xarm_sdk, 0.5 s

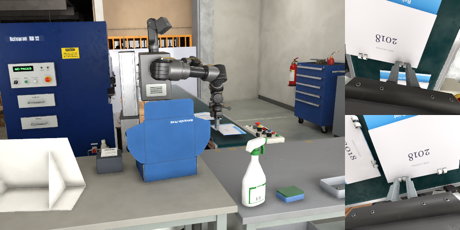R 472 85 49, 0 1 -100, 4 -100 -1, 18. L 543 360 48, 0 0 -100, 100 -6 0, 18. Base. Camera -62 -1898 626, 11 97 -23, 99 -12 -3
right.set_servo_cartesian([472.5, 84.9, 49.0, -179.7, 0.0, 2.1])
right.set_gripper_position(137)
left.set_servo_cartesian([543.1, 360.3, 47.8, 180.0, 0.1, 86.6])
left.set_gripper_position(137)
base.move(0.0, 0.0, 0.0)

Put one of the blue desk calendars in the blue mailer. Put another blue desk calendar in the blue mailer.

right.set_servo_cartesian([470.7, 50.2, 173.3, -180.0, 0.0, -1.1])
right.set_gripper_position(2)
left.set_servo_cartesian([530.9, 338.4, 177.7, 179.8, 0.0, 78.7])
left.set_gripper_position(0)
base.move(-0.1, 0.0, 0.0)
